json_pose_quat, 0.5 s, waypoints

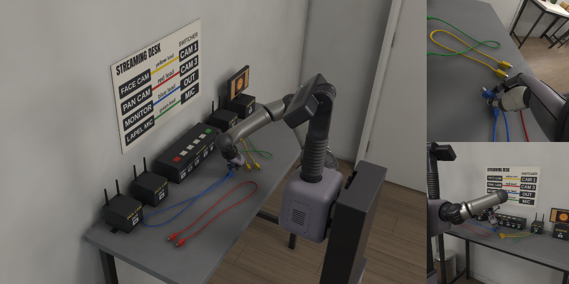R 452 -217 39, 45 -10 -89, -72 -63 -29, 0, tips 17 31 105, 19 52 107, 4 34 54, -8 32 49. Base. Camera -260 1089 1164, 43 -71 -56, -85 -52 0
{"arm": {"position": [0.452, -0.217, 0.039], "rotation": [0.055, -0.873, 0.425, -0.231], "gripper": 0.000, "thumb": [0.017, 0.031, 0.105], "index": [0.019, 0.052, 0.107], "middle": [0.004, 0.034, 0.054], "ring": [-0.008, 0.032, 0.049]}, "base": [0.000, 0.000, 0.000]}

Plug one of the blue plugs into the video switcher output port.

{"arm": {"position": [0.421, -0.232, 0.036], "rotation": [0.125, -0.962, 0.133, -0.201], "thumb": [0.017, 0.038, 0.104], "index": [0.018, 0.047, 0.106], "middle": [0.004, 0.033, 0.054]}}
